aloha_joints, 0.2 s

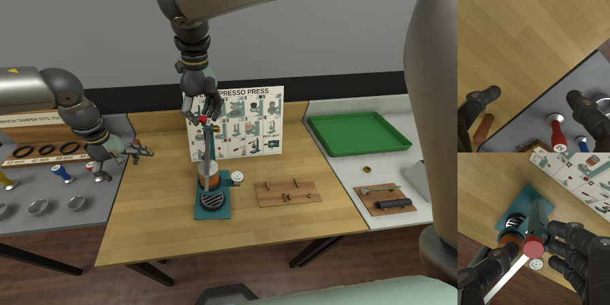R joints 138 -6 -135 78 -49 56 -134, 574 13 318, 0 0 -100, 62 -78 0, 32, tips 0 -26 145, 23 24 146, 0 24 146, -23 24 146. L joints 120 44 -130 101 -67 15 93, 547 304 147, 3 1 -100, -64 77 -1, 74, tips 0 47 145, 23 -102 129, 0 -45 146, -23 -101 131. Torso joints 777. Base. Camera 134 -8 642, 66 -9 -74, -13 -99 0
[2.095, 0.766, -2.272, 1.768, -1.172, 0.268, 1.623, 0.59, 0.000, 0.047, 0.145, 0.023, -0.102, 0.129, 0.000, -0.045, 0.146, -0.023, -0.101, 0.131, 2.407, -0.098, -2.357, 1.364, -0.863, 0.977, -2.332, 0.26, 0.000, -0.026, 0.145, 0.023, 0.024, 0.146, 0.000, 0.024, 0.146, -0.023, 0.024, 0.146, 0.777, 0.000, 0.000, 0.000]

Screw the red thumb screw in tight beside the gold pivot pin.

[2.095, 0.765, -2.272, 1.767, -1.172, 0.268, 1.623, 0.59, 0.000, 0.047, 0.145, 0.023, -0.103, 0.129, 0.000, -0.046, 0.146, -0.023, -0.103, 0.128, 2.416, -0.102, -2.374, 1.370, -0.834, 0.985, -2.404, 0.18, 0.000, -0.021, 0.145, 0.023, 0.019, 0.146, 0.000, 0.019, 0.146, -0.023, 0.020, 0.146, 0.777, 0.000, 0.000, 0.000]
